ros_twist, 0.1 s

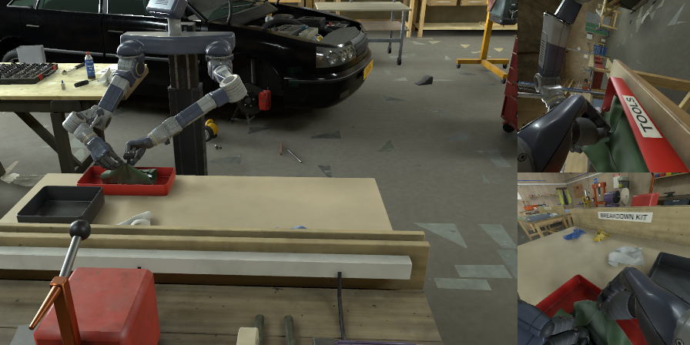R 645 -121 942, -25 62 -74, 93 38 0, 0, tips 14 41 125, 19 54 126, 4 51 125, -13 47 122, -28 49 110. L 579 -113 895, 63 -27 -73, 13 96 -24, 0, tips 10 -43 125, 17 -50 125, 6 -45 63, -10 -43 56, -22 -42 51. Base. Camera 2424 521 1744, -90 -5 -43, -5 100 -1

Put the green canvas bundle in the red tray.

right_twist: {linear: {x: 0.008, y: -0.005, z: -0.011}, angular: {x: 0.00, y: 0.00, z: 0.00}}
right_gripper: {position: 0.000}
right_thumb: {thumb_x: 0.000, thumb_y: 0.000, thumb_z: 0.000}
right_index: {index_x: 0.000, index_y: 0.000, index_z: 0.000}
right_middle: {middle_x: 0.000, middle_y: 0.000, middle_z: 0.000}
right_ring: {ring_x: 0.000, ring_y: 0.000, ring_z: 0.000}
right_little: {little_x: 0.000, little_y: 0.000, little_z: 0.000}
left_twist: {linear: {x: 0.021, y: -0.005, z: -0.033}, angular: {x: 0.12, y: -0.08, z: 0.03}}
left_gripper: {position: 0.000}
left_thumb: {thumb_x: 0.000, thumb_y: 0.000, thumb_z: 0.000}
left_index: {index_x: 0.000, index_y: 0.000, index_z: 0.000}
left_middle: {middle_x: 0.000, middle_y: 0.000, middle_z: 0.000}
left_ring: {ring_x: 0.000, ring_y: 0.000, ring_z: 0.000}
left_little: {little_x: 0.000, little_y: 0.000, little_z: 0.000}
cmd_vel: {linear: {x: 0.000, y: 0.000}, angular: {z: 0.00}}
